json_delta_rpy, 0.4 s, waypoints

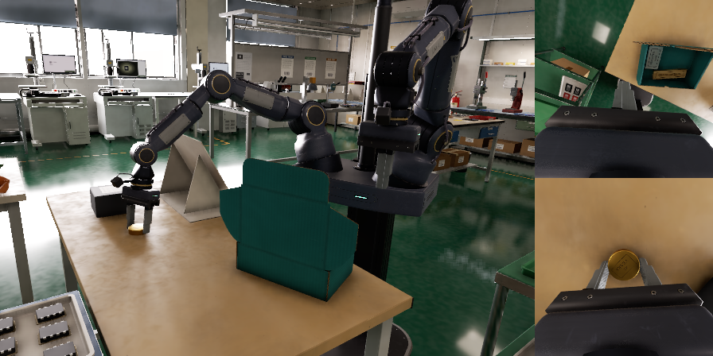R 581 -486 815, 17 2 -99, 10 -100 0, 55. L 507 206 1076, 0 -1 -100, 1 -100 1, 0. Base. Camera 1269 408 1290, -81 -52 -28, -55 84 4

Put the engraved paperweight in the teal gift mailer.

{"right": {"position": {"x": -19.4, "y": -1.9, "z": 109.2}, "rotation": {"roll": 0.1, "pitch": 0.1, "yaw": 0.0}, "grip": 0.41}, "left": {"position": {"x": -0.1, "y": -0.1, "z": 0.2}, "rotation": {"roll": -0.1, "pitch": 0.0, "yaw": 0.0}}}
